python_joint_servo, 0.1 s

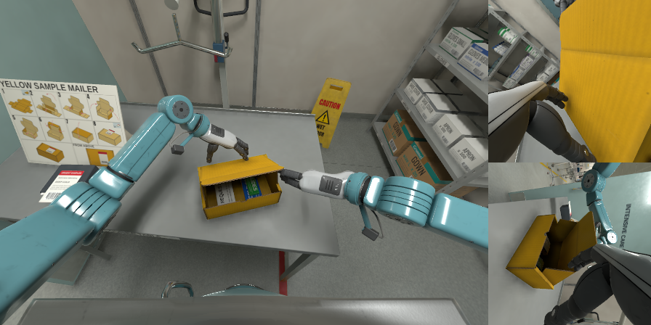R joints 24 66 -51 136 28 -29 -18, 397 -154 1022, 69 8 -72, 9 98 19, 89, tips 15 -4 124, 21 97 126, 5 102 125. L joints 47 15 -38 79 65 -80 -51, 504 55 973, 6 -3 -100, -7 100 -3, 96, tips 15 10 124, 20 -110 122, 4 -104 125. Torso joints 403. Base. Head 0 52. Camera 113 0 1452, 62 0 -79, 0 -100 0
right.servo_j([0.426, 1.152, -0.882, 2.379, 0.493, -0.513, -0.317])
right.gripper.move(0.089)
right.move_thumb(0.015, -0.004, 0.124)
right.move_index(0.021, 0.097, 0.126)
right.move_middle(0.005, 0.102, 0.125)
left.servo_j([0.826, 0.265, -0.657, 1.384, 1.135, -1.398, -0.895])
left.gripper.move(0.096)
left.move_thumb(0.015, 0.010, 0.124)
left.move_index(0.020, -0.110, 0.122)
left.move_middle(0.004, -0.104, 0.125)
torso.move(0.403)
base.move(0.000, 0.000, 0.000)
head.move(-0.001, 0.909)

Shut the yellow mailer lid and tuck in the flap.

right.servo_j([0.399, 1.172, -0.836, 2.364, 0.597, -0.469, -0.184])
right.gripper.move(0.096)
right.move_thumb(0.015, -0.011, 0.123)
right.move_index(0.021, 0.103, 0.125)
right.move_middle(0.004, 0.119, 0.122)
left.servo_j([0.826, 0.260, -0.675, 1.359, 1.128, -1.411, -0.902])
left.gripper.move(0.094)
left.move_thumb(0.015, 0.009, 0.124)
left.move_index(0.023, -0.094, 0.127)
